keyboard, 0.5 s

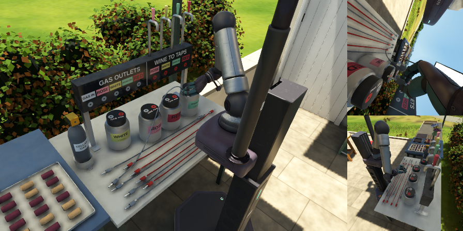R 99 701 1107, -90 41 16, -16 4 -99, 9, tips 13 34 124, 24 60 126, 5 58 125, -10 42 56, -22 42 51. Base. Camera 993, 3 62 78, 100 -5 0

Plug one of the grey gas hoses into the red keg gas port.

> a66 f14 w25 i1 e8 j15 x9
